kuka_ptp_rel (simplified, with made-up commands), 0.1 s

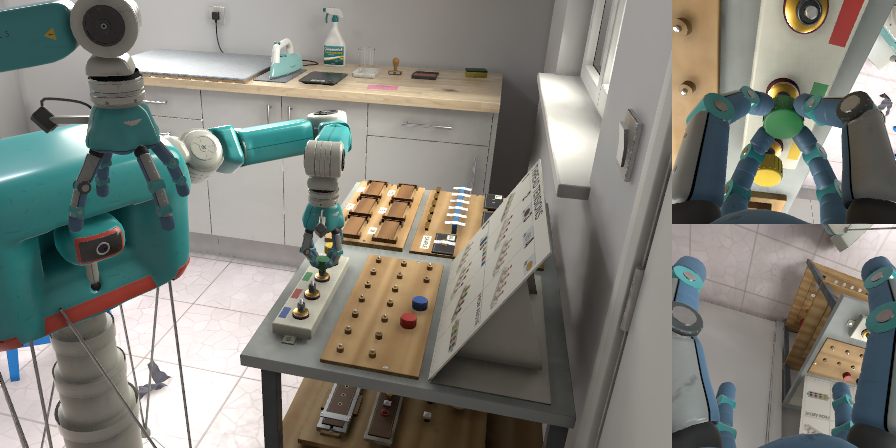R joints 142 42 -101 71 139 -99 -36, 437 -87 1157, 0 0 -100, 0 100 0, 126, tips 0 -73 123, 72 0 123, 0 72 123, -72 0 123. L joints 44 88 -28 130 -82 96 -41, 341 359 870, -1 -1 -100, -9 -100 1, 25, tips 0 19 122, 19 0 122, 0 -19 122, -18 0 122. Torso joints 319. Base. Camera 1072 -431 1450, -60 68 -42, 75 67 2

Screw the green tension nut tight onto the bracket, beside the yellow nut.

L: PTP_REL {A1 -0.43, A2 -0.21, A3 0.52, A4 -0.04, A5 -0.12, A6 0.19, A7 -11.42}
L: GRIP(9.9)
